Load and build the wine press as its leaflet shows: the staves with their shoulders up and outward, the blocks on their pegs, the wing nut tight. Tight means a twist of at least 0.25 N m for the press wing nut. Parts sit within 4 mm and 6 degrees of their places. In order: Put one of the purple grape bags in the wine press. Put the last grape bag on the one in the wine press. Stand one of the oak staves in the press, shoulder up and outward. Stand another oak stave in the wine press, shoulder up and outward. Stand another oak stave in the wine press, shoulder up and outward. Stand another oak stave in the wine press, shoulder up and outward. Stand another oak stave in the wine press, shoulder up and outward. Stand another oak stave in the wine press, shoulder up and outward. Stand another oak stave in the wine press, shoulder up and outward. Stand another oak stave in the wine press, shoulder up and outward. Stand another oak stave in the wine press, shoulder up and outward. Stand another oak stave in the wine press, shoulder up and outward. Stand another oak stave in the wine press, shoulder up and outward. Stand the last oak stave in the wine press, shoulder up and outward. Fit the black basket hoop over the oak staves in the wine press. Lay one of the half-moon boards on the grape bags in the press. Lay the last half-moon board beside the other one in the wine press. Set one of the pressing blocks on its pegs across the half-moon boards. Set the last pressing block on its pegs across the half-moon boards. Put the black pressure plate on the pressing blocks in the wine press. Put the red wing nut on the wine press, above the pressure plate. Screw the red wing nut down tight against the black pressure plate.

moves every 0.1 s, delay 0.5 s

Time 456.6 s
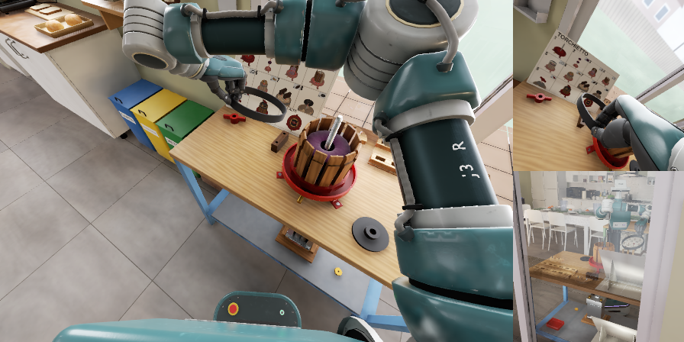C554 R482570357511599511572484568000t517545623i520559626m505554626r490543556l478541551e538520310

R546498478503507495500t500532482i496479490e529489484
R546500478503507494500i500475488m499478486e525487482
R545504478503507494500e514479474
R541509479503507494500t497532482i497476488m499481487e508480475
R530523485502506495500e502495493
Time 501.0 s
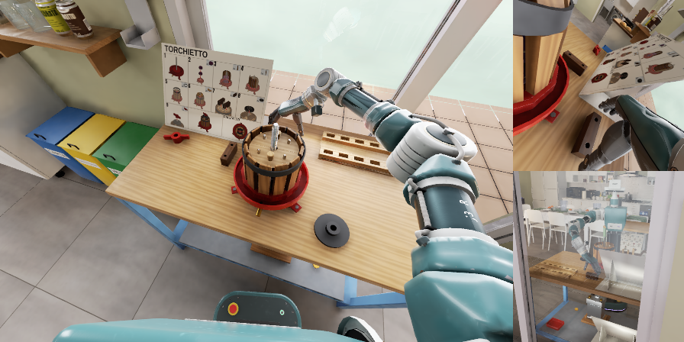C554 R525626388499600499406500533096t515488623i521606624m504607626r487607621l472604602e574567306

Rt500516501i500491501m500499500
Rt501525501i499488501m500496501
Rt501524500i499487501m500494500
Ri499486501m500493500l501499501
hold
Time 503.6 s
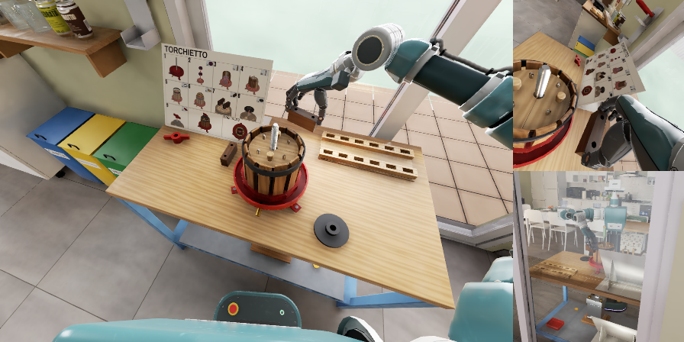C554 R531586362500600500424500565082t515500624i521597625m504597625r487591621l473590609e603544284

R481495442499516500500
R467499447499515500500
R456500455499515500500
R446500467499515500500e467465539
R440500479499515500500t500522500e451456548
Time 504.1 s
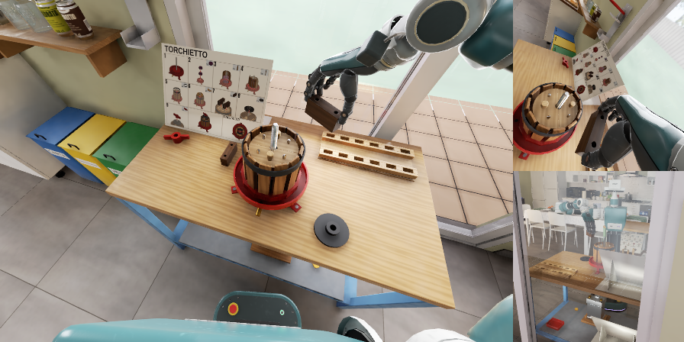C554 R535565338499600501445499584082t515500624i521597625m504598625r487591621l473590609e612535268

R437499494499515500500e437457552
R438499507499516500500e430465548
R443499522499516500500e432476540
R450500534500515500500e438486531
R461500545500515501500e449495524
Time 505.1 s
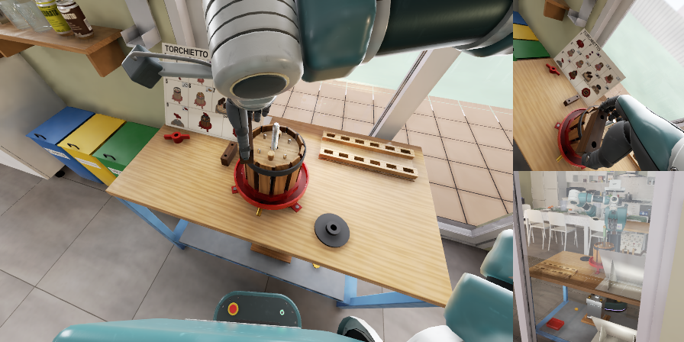C554 R489564321500600499498501600082t515500624i521597625m504598625r487590621l473590609e573508296

R524524501500506500500e517509497
R511517498e509506499
R503508498
hold
hold
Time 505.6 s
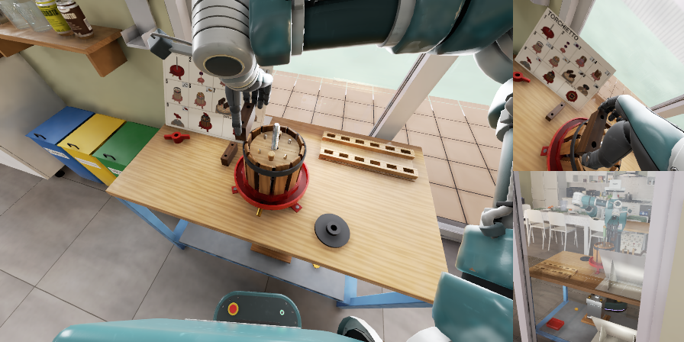C554 R492572341499600499526501597082t515500624i521597625m504598625r487590621l473590609e568514301

hold
R500503498
R501507498
R501511498
R501513498
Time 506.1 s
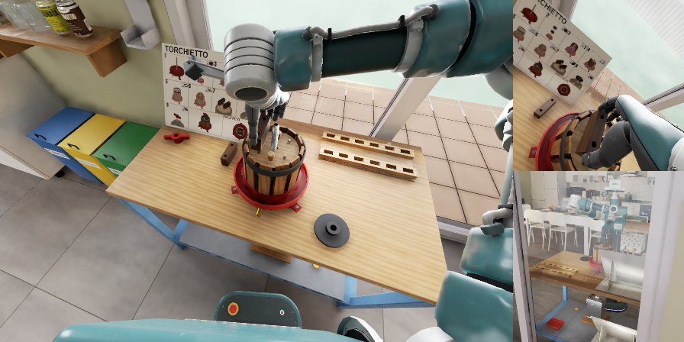C554 R499580341499600499531501595082t515500624i521597625m504598625r487590621l473590609e573517301

R500513498
R499510499501500500500
R498505499
hold
hold
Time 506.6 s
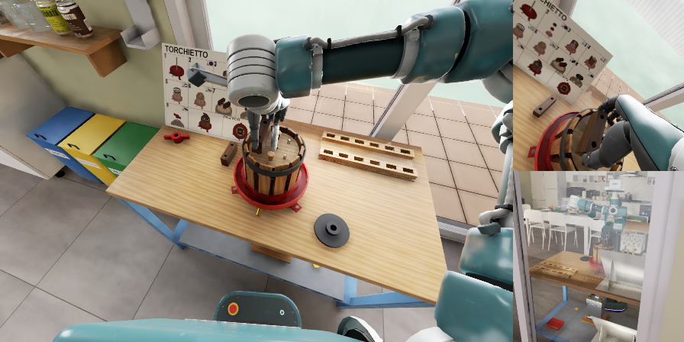C554 R500583341499600499531501595082t515500624i521597625m504598625r487590621l473590609e573518301

R499500499
hold
hold
R499501499
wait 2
R499502499t500511501i500493501m500496500l500501500
Rt500499500i500499500m500499500l500501500
Ri500501500m500501500r500501500
R499501499t500499500i500502500m500502500r500502500l500501500
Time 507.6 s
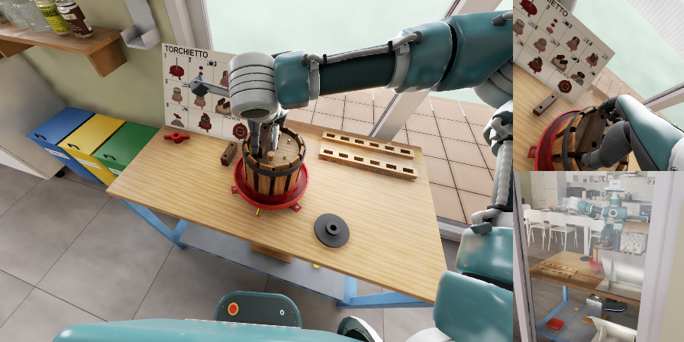C554 R500587341499600500531500595083t515499624i521597625m504598625r487590621l473591609e573521302

Rt500499500i500502500m500503500r500503500l500503499
Rt500498500i500502500m500503500r500504500
R499493499t500492499i500503500m500507500r500509500l500510496
R499486499t500491499i500503500r500513500l499511494
R499475499i500504500r500510500l499508496e502487493
R499469499i500503500l499506497e502484491
R499471499r500502500
R499481499r500501500
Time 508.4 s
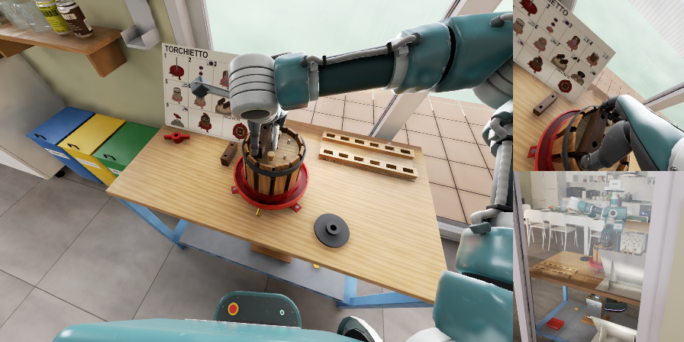C554 R500588341499600500531500595089t515496624i521600625m504601625r487594621l473593608e573521302

R499491499
hold
hold
hold
R499498499
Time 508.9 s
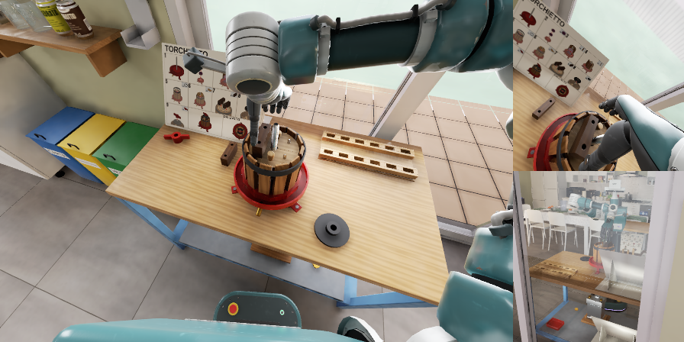C554 R500576341499600500531500595096t515487623i521605624m504607625r487607622l472604603e574515299

R499494499e501495500
R499487499e501488500
R499481499e501482500
R498477499e501479500
R498472499e501477499
R499474499e501478499
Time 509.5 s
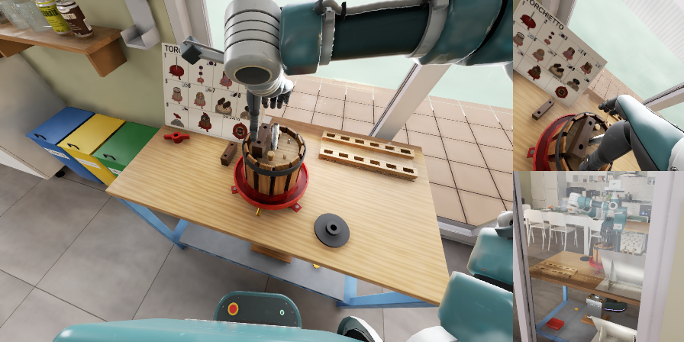C554 R500573341499600500531500595096t515487623i521604625m504607625r487607621l472605602e574514298

R499477499e501479499
R499481499e501481500
R499481499e501482501
R499480499e501481501
R499479499e501479500
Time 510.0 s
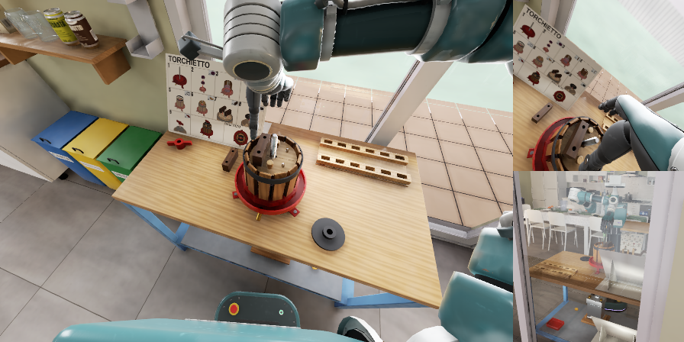C554 R500571341499600500531500595096t515487623i521604625m504607625r487607621l472605602e574514298

R499478499e501479500
R498478498e501479500
R498479499e501480500
R499480499e501481500
R499480499e501481500
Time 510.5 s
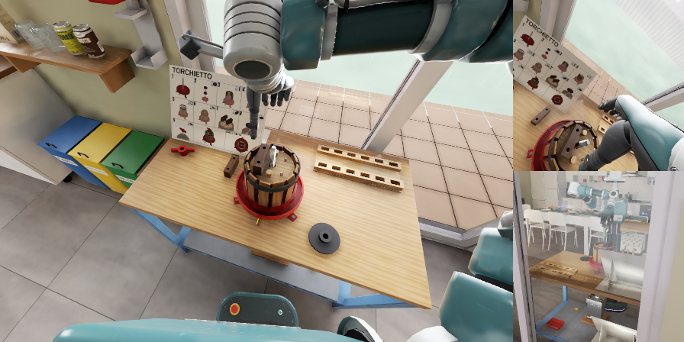C554 R500572341499600500531500595096t515487623i521604625m504607625r487607621l472605602e574515298

R499480499e501481500
R499481499e501481500
R498482499e501482501
R498485498e501483502
R498491498e502488501
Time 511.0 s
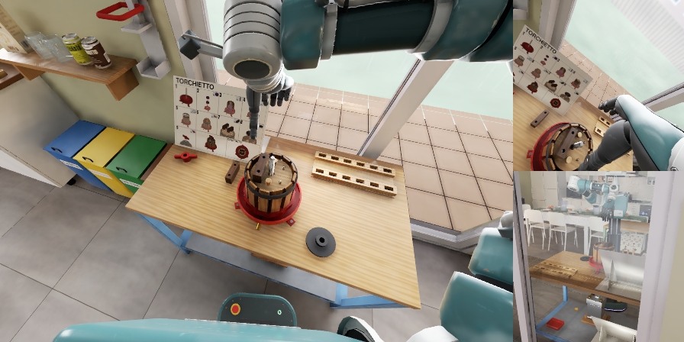C554 R500572341499600500531500595096t515487623i521604625m504607625r487607621l472605602e574514298

R499497499
hold
hold
hold
hold
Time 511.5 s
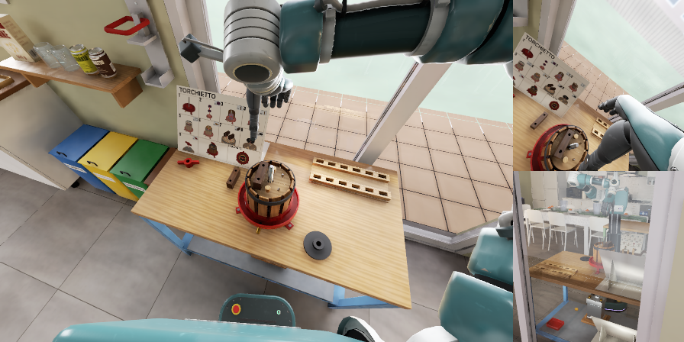C554 R500573341499600500531500595096t515487623i521604625m504607625r487607621l472605602e574515298

B499505500
B499513500
B499524500
B499533500
B498542500
B498550499
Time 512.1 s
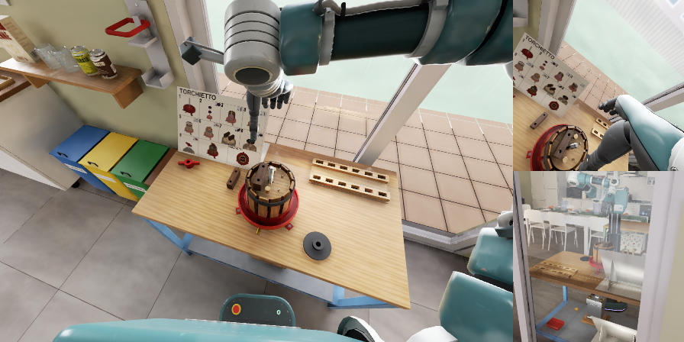C554 R500573341499600500531500595096t515487623i521604625m504607625r487607621l472605602e574514298

B497556499
B497561499
B497564500
B497567499
B497568499
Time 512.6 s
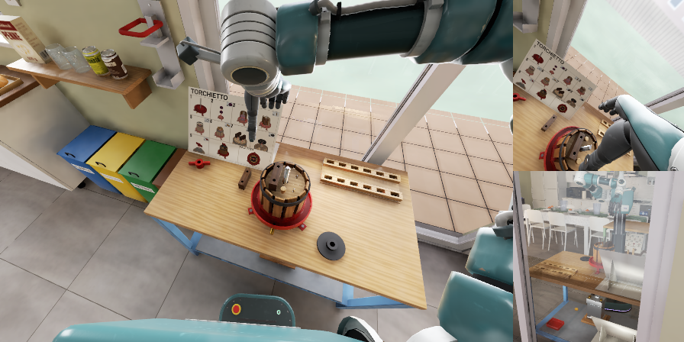C554 R499574341499600500531500595096t515487623i521604625m504607625r487607621l472605602e575514299

B497567499
B497565500
B497561500
B498556499
B498550499
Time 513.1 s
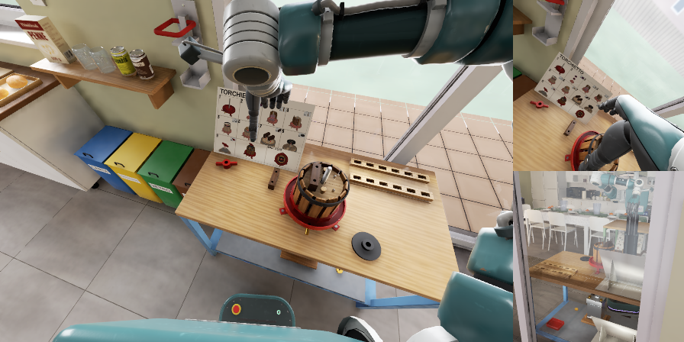C554 R500573341499600500531500595096t515487623i521604625m504607625r487607621l472605602e577514298

B498543499
B498534500
B499525500
B500515500
hold
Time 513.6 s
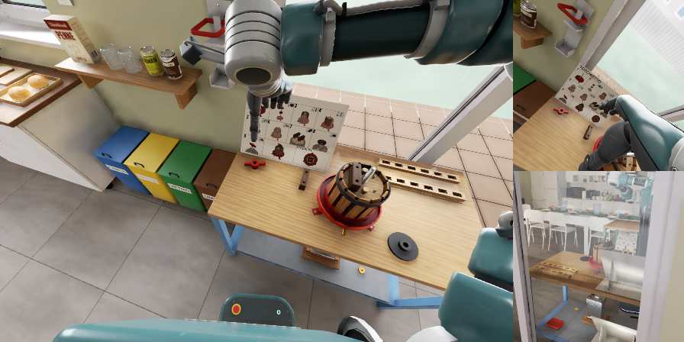C554 R500573341499600500531500595096t515487623i521604625m504607625r487607621l472605602e577514298

hold
hold
hold
hold
hold
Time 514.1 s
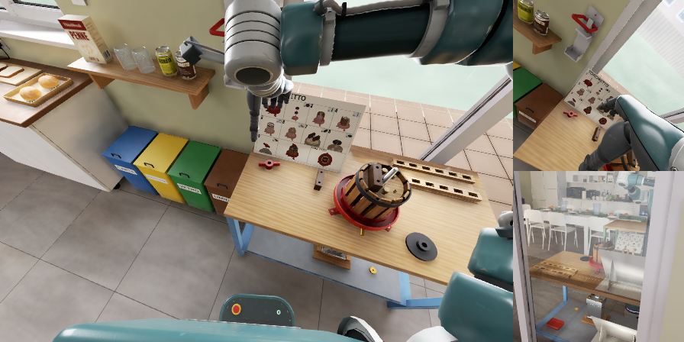C554 R500573341500600500531500595096t515487623i521604625m504607625r487607621l472605602e575514298

hold
hold
R500500499
R502505500
R507512502
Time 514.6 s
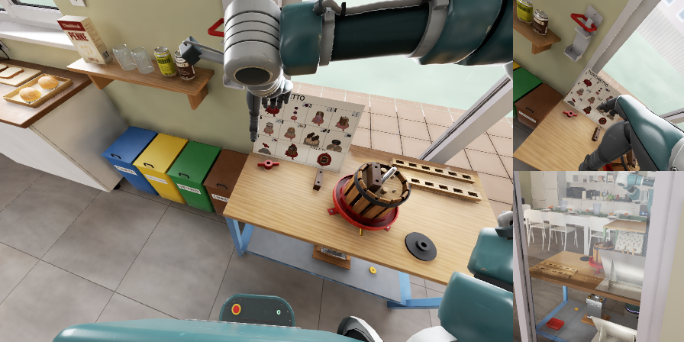C554 R500573341499600500531500595096t515487623i521604625m504607625r487607621l472605602e574514298

R515523506
R523532509500501500500
R530542511
R533547512e524526495
R534550513500501500500e523526494
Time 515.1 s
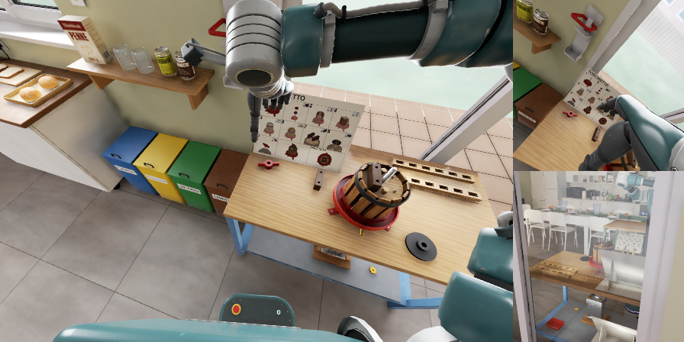C554 R501575341499600500531500595096t515487623i521604625m504607625r487607621l472605602e574514298

R534549513e520527494
R535549514501501499500
R535549514501501499500
R535550513
R535549513500501500500e514526492
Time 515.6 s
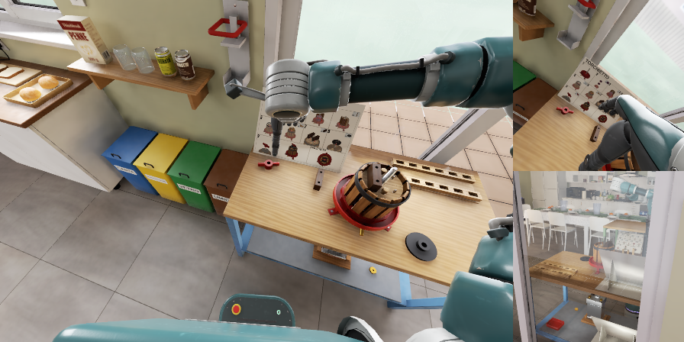C554 R515595347499600499532501595096t515487623i521604625m504607625r487607621l472605602e584525297

R535549513e511523493
R534548514501501500500e509524494
R535549513501502500500e506525496
R535549513
R535549514
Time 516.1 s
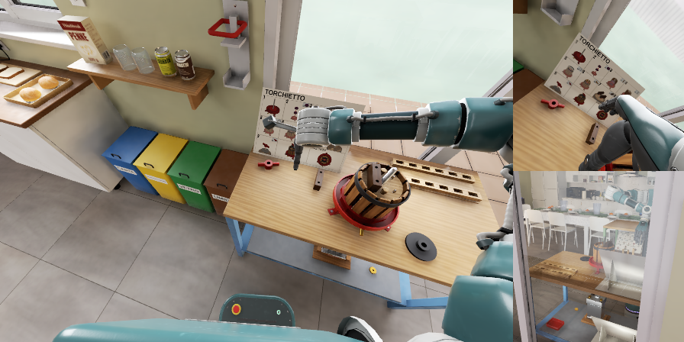C554 R534621354500600499533501594096t515487623i521604625m504607625r487607621l472605602e593540294

R534548513
R530545511501501499500e495524502
R524539509e491521506
R513529506
R504519502
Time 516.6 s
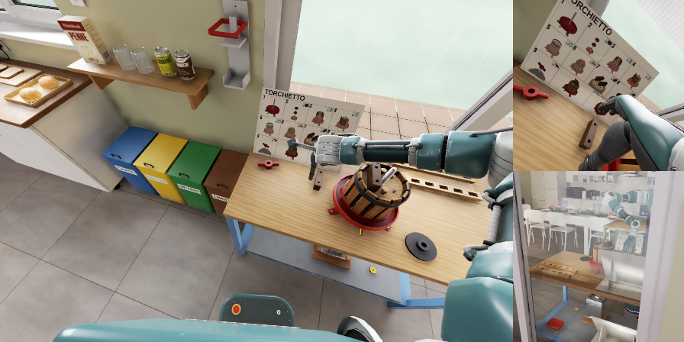C554 R552647361499600499535501594096t515487623i521604625m504607625r487607621l472605602e597552291

R500508500
R499502499500501500500
hold
R498499499500500500500
R499500499t500503501i500498500m500496500r500497500l500498501
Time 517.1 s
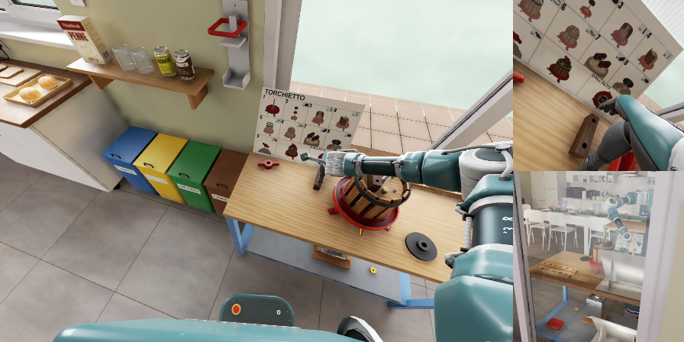C554 R565667366500600500536500593096t515487623i521604625m504607625r487607621l472605602e595563292

R498505499t500508502i500492501m500491501r500491500l500494503
R498511499t500511501i500490500m500487500r500488500l500492504
R497514499t500512501m500488500r500488500
R499513499t500504500i500498499m500495500r500495500l500496502
R499510497t501504501i500503500m500500501r500497500l500497502
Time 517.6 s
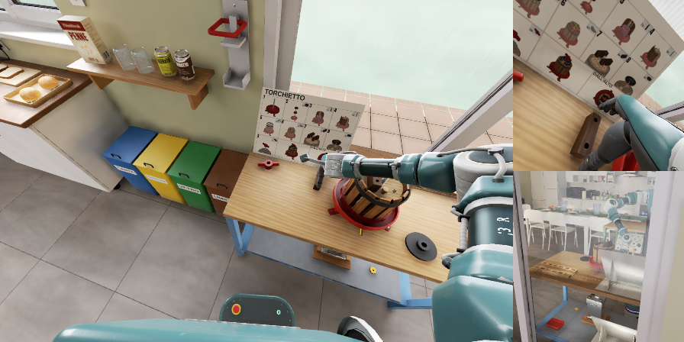C554 R564668366500600500536501593096t515487623i521604625m504607625r487607621l472604602e594565292

R499506498t501510502i500500501m500498500
Rt500511502i500497501m500496500
Rt500511501i500495501m500495500
Rt500512501i500494501m500494500l500501500
Rt500513501i500493501
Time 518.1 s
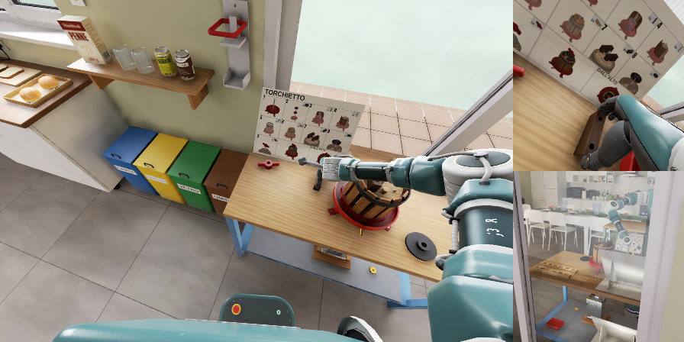C554 R564674366500600500536501593085t515495624i521596626m504596625r487593622l472596607e593569293

Rt500514501m500493500
Rt500515501i500492501
R499499499t500516501
Rt500518501i500491501m501492500
hold
Rt500520501i500490502
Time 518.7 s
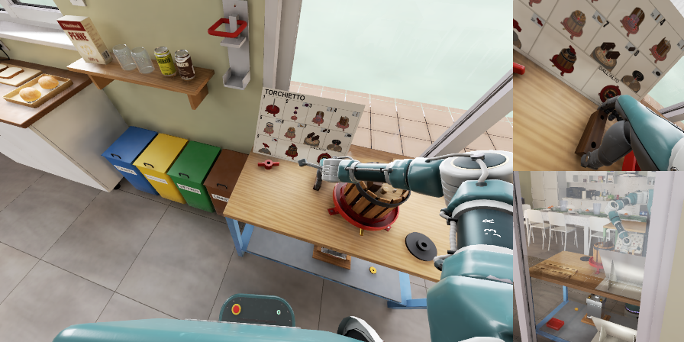C554 R564675366500600499536501593084t515498625i521597626m504597625r487592622l472593608e592570293

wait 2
R499498500
R499497500
R499495499
R499493499
R499490499
R500485499
R501475498e507483498
R504464496e515480490
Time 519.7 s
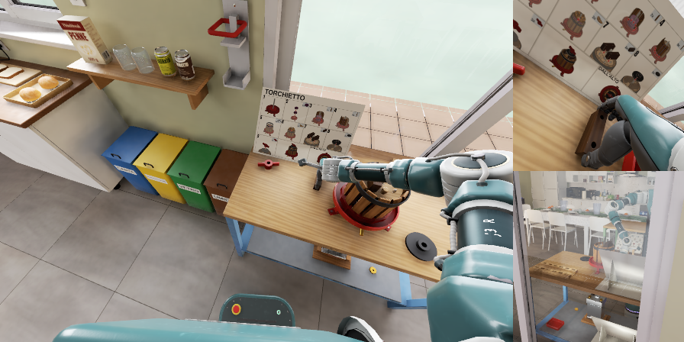C554 R564674366500600500536501593083t515498625i521597626m504597625r487592622l472593608e592570293

R509451492t502520501i499489501m500491500e523478481
R515444488500499500500e528474473
R518439487e527468471
R518439486
R518440486499499500500
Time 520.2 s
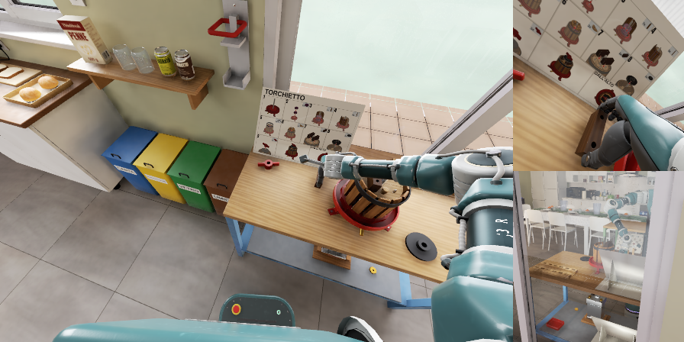C554 R564668366500600500536501593083t515498625i521597626m504597625r487592622l472593608e595565291

R518439486e520474465
R520440485499498500500e518480464
R523443483e517484461
R531451478500499500500
R538460473500499500500t499520501m500492500
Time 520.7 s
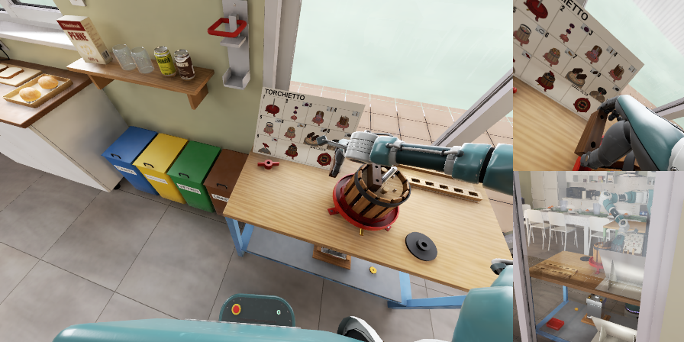C554 R572639361500600500535500594083t516498625i521596626m504596625r487592622l472593608e607551278

R545475467
R549490465500498500500
R549507465
R544519469
R527533479499499500500
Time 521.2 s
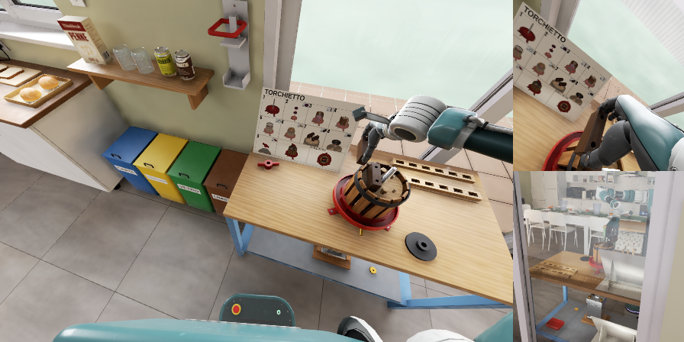C554 R584610353500600500533500594083t516498625i521596626m504596625r487592622l472593608e617542258

R509540491
R497533499
R493521501500500499500
R495508500
R497502498
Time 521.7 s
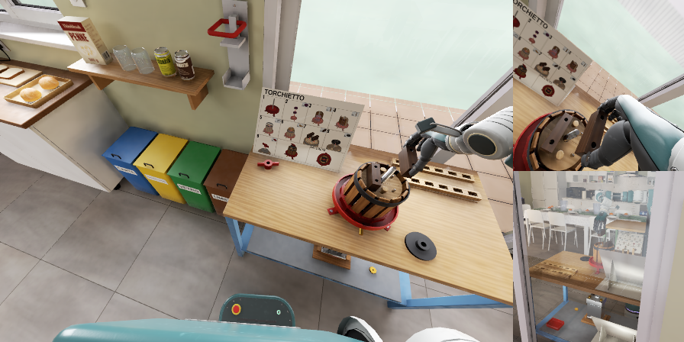C554 R608608336499600500531500595083t515498625i521596626m504596625r487592622l472593608e621551232

hold
hold
R497502500501499500500
R496505501501499501500
R496509501
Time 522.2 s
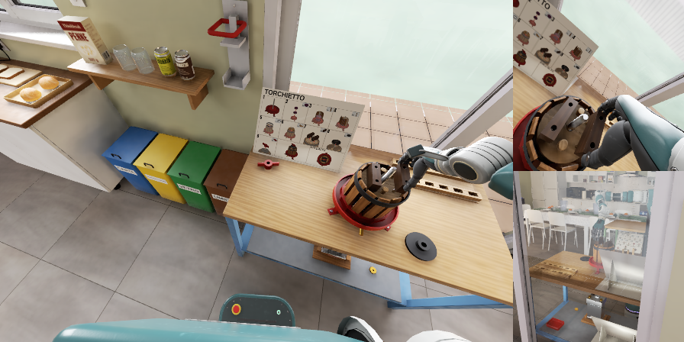C554 R610622334500600499530501595083t515498625i521596626m504596625r487592622l472593608e621552232

R497510500
R498510499
R499508499
R499504499
hold
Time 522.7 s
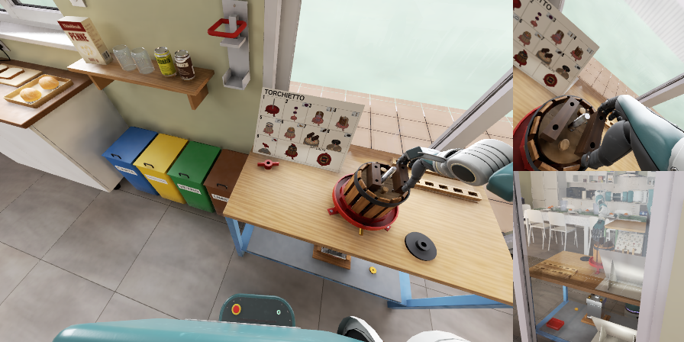C554 R609623335499600500529500596083t515498625i521596626m504596625r487592622l472593608e621552232

hold
R499500499t501515501i500492501m500494500
Rt500505501i500497501m500498500
Rt500499500i500501500m500501500r500501500
Rt500499500i500501500m500501500r500502500l500501499
